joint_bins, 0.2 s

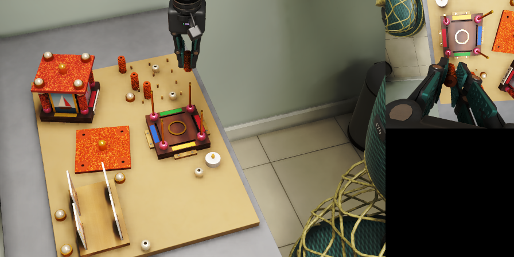R joints 148 47 37 122 -60 -69 -28, 599 -246 237, 0 0 -100, 99 -17 0, 16. Torso joints 595. Camera 691 693 1077, -7 -64 -76, -99 11 0

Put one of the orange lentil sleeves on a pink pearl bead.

125 128 125 132 123 134 132 22 128
